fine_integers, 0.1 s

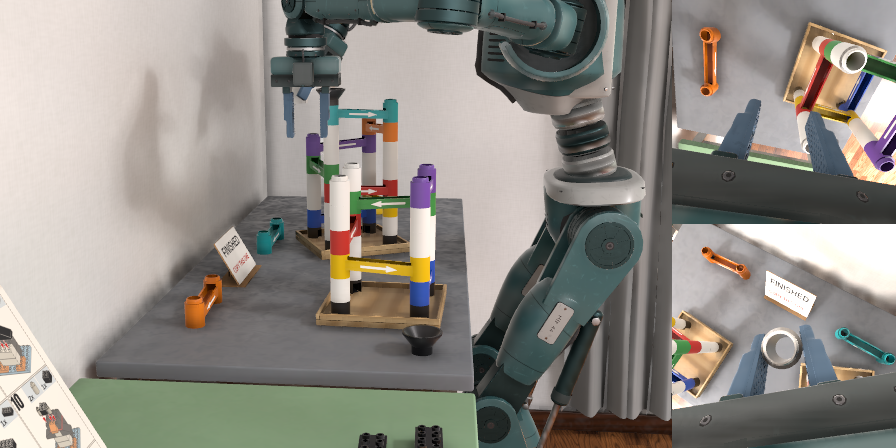R 510 20 348, 41 35 -84, 66 -75 0, 31. L 450 292 307, 0 0 -100, -100 -3 0, 45. Base. Camera 217 1796 486, 12 -97 -22, -99 -12 -1
50970,1962,34841,-26570,-10012,-7821,3116,45039,29197,30700,22462,-21901,22,4481,0,0,0

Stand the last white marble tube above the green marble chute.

48340,6427,36337,-25931,-10921,-7666,60,45037,29176,30706,22460,-21902,28,4480,2,-2,0
